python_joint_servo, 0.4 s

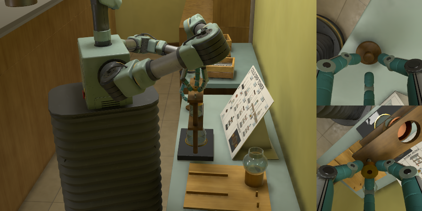R joints 122 37 -98 127 -94 102 -127, 352 -137 323, 0 1 -100, 100 3 0, 24, tips 0 -20 146, 17 11 147, -17 10 146. L joints 69 54 -80 100 -136 103 58, 483 320 63, 0 0 -100, 71 71 0, 34, tips 0 25 146, 21 -13 146, -22 -13 147. Torso joints 325. Base. Camera -118 -1537 933, 20 88 -42, 97 -24 -4
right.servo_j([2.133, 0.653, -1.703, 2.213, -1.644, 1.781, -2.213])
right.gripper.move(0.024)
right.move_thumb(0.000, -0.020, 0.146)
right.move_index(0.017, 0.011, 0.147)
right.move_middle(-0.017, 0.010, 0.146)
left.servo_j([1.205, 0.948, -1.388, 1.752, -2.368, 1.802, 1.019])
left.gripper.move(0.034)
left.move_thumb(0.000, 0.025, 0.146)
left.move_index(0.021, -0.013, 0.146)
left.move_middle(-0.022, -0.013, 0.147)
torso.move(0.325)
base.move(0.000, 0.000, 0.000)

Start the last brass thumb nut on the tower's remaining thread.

right.servo_j([2.123, 0.655, -1.706, 2.220, -1.651, 1.772, -2.207])
right.gripper.move(0.009)
right.move_thumb(0.000, -0.012, 0.143)
right.move_index(0.004, 0.002, 0.140)
right.move_middle(-0.006, 0.006, 0.142)
left.move_middle(-0.022, -0.013, 0.146)
